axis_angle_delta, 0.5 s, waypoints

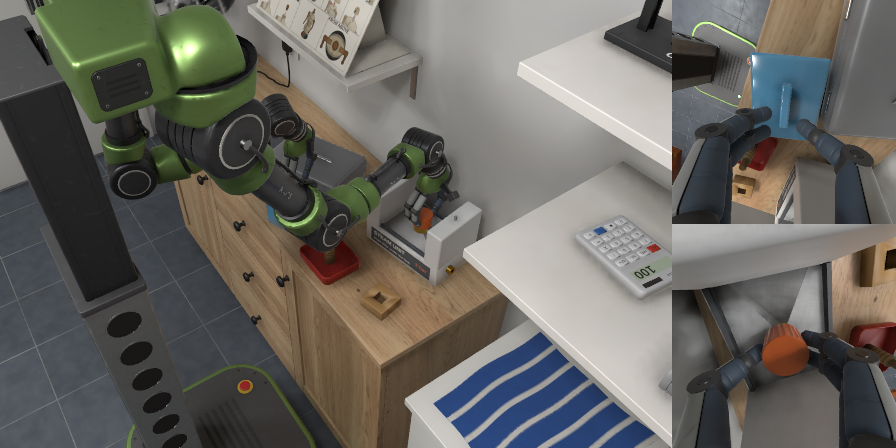R 627 -75 110, -18 0 -98, -98 -6 18, 36, tips 0 -27 145, 12 26 146, -12 26 146. L 425 179 150, -6 -2 -100, 94 34 -6, 27, tips 0 22 146, 12 -21 147, -12 -21 147. Base. Camera -162 -921 1232, 38 60 -71, 84 -55 -2

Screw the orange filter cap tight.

right position: -0.4 -0.1 -0.6; rotation: 0.08 -1.00 0.00 4.5; gripper: 2.1; thumb: 0.0 3.2 -1.3; index: 0.0 -2.8 -1.2; middle: 0.0 -2.7 -1.1
left position: -0.1 0.0 0.0; rotation: -0.01 0.36 0.93 0.7; gripper: 2.7; thumb: 0.0 0.0 0.0; index: 0.0 0.0 0.0; middle: 0.0 0.0 0.0
base: 0.0 0.0 0.0
